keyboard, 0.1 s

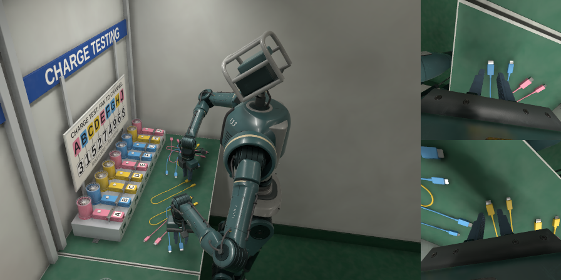R -52 1030 1277, 0 100 1, 65 1 -76, 28. L -52 1031 862, 0 100 1, -100 0 2, 28. Base. Camera 1068, 3 53 85, 100 -6 0

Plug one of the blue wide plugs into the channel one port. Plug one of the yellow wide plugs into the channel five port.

R> f7 L> f6
